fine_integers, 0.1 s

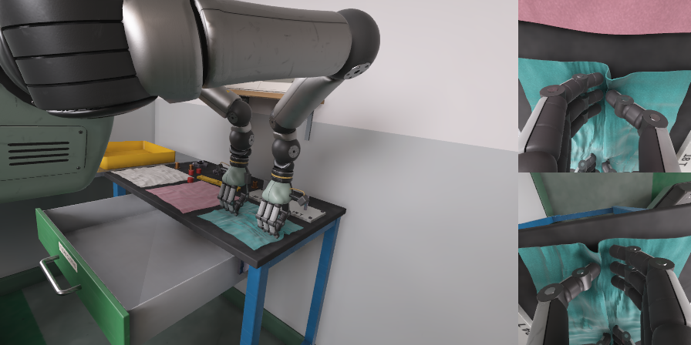R 560 -146 807, -2 0 -100, -100 6 2, 12, tips 0 -15 144, 23 15 146, 0 14 146, -23 15 146. L 569 26 808, -1 1 -100, 100 -6 -1, 2, tips 0 11 144, 23 -11 146, 0 -9 146, -23 -10 146. Base. Camera -30 -536 1153, 76 60 -25, 64 -76 11
56016,-14647,80734,21496,-22774,-183,1156,0,-1487,14351,2303,1478,14569,0,1439,14596,-2303,1478,14596,56883,2645,80765,-22793,-21398,33,240,0,1069,14360,2303,-1067,14596,0,-942,14611,-2303,-1042,14594,0,0,0

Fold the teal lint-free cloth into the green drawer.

55922,-14693,80333,21474,-22732,-219,893,0,-1292,14555,2303,1189,14672,0,1143,14699,-2303,1189,14699,56888,2672,80509,-22776,-21382,41,679,0,1335,14480,2303,-1113,14623,0,-1074,14682,-2303,-1086,14575,-18,8,-2
